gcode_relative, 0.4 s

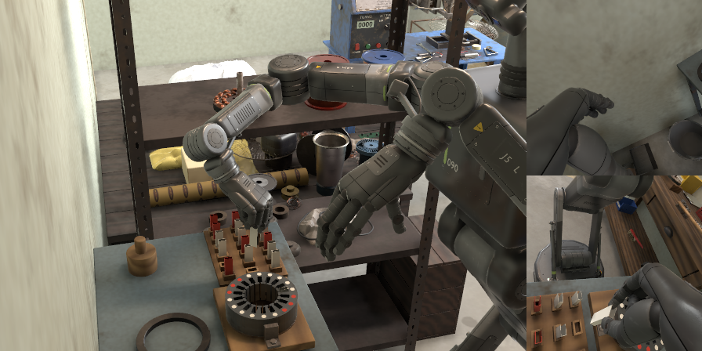R 423 -228 144, -2 -9 -100, -72 69 -5, 4, tips 15 34 124, 15 61 125, 7 45 66, -10 42 58, -22 41 53. L 424 239 432, 0 0 -100, -100 0 0, 96, tips 15 12 123, 21 -106 124, 4 -106 125, -13 -107 122, -28 -104 102. Camera 806 901 964, -29 -81 -50, -94 34 0

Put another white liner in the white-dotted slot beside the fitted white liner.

T1 G91 G1 X-1.8 Y36.3 Z3.3 A-5.0 B2.3 C-41.0 S0.0
T1 M100 (thumb) -0.9 -2.7 0.6
T1 M100 (index) -0.1 1.7 0.7
T1 M100 (middle) 0.0 -0.4 -1.0
T1 M100 (ring) 0.6 0.5 -1.3
